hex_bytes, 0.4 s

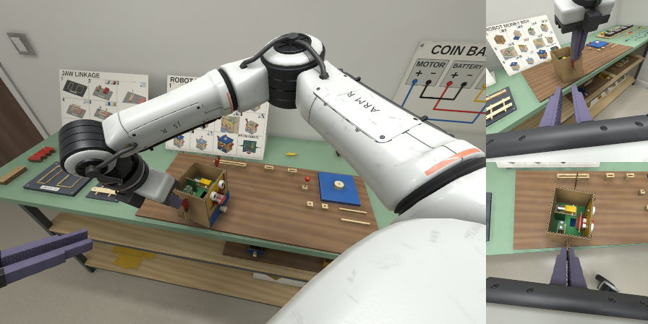R -164 406 333, 16 91 39, 92 0 -38, 4. L -322 399 229, 64 39 66, 72 0 -70, 20. Base. Head -39 40. Camera 558, 0 64 77, 100 0 0

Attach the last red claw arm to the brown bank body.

7EE7FF8758067EE806FFF800800800800800800D7D800800800800800
